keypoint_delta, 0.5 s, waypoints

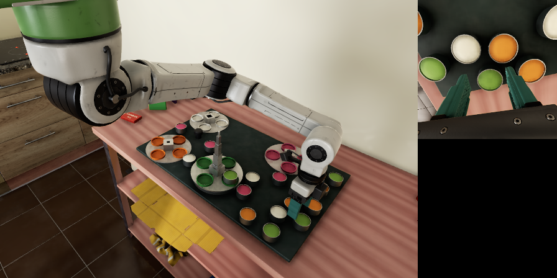R 274 608 501, -1 100 0, 72 0 69, 57. Base. Camera 684, 1 59 80, 100 -2 0

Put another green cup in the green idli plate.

R515511488506501497499501503 B500500500
